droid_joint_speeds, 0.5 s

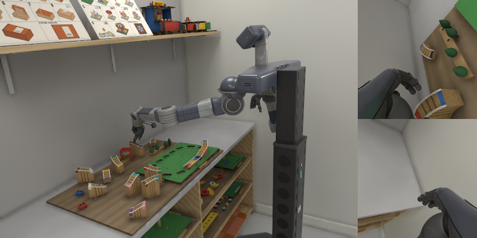R joints 88 29 -27 116 29 -104 -10, 299 -522 172, 0 0 -100, 83 -56 0, 96, tips 15 -12 123, 21 106 124, 4 106 125, -13 107 122, -28 104 102. L joints 35 81 -92 44 109 -44 -74, 723 256 132, 39 19 -90, -44 90 0, 53, tips 15 -13 124, 24 -81 125, 6 -81 126, -10 -40 66, -21 -39 59. Torso joints 637. Base. Camera -551 1346 725, 62 -73 -28, -78 -63 -8

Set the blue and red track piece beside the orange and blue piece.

[0.00, 0.00, 0.00, 0.00, 0.00, 0.00, 0.00, 0.00, 0.000, 0.000, 0.000, 0.000, 0.000, 0.000, 0.000, 0.000, 0.000, 0.000, 0.000, 0.000, 0.000, 0.000, 0.000, -0.03, -0.15, 0.01, -0.09, -0.01, 0.10, -0.13, 0.69, -0.001, -0.024, 0.000, 0.000, 0.026, 0.000, 0.000, 0.024, 0.001, 0.000, 0.000, 0.000, 0.000, 0.000, 0.000, 0.000, 0.000, 0.000, 0.000]
